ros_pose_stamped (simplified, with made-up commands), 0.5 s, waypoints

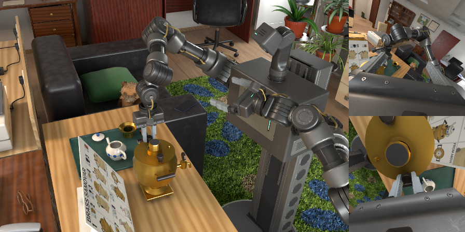R 525 -168 229, 0 0 -100, 98 -19 0, 24. L 362 60 503, 25 -97 -7, -93 -26 28, 110. Base. Camera 1052 829 1094, -45 -70 -56, -84 54 1
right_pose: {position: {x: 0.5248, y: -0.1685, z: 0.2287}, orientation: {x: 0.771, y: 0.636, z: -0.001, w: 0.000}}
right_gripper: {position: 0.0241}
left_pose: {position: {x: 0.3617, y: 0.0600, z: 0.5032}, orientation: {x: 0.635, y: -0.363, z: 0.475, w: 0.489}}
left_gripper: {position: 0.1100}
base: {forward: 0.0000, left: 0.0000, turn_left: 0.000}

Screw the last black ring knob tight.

right_pose: {position: {x: 0.5250, y: -0.1685, z: 0.2277}, orientation: {x: 0.993, y: 0.120, z: -0.001, w: 0.000}}
right_gripper: {position: 0.0075}
left_pose: {position: {x: 0.3618, y: 0.0599, z: 0.5032}, orientation: {x: 0.635, y: -0.363, z: 0.475, w: 0.489}}
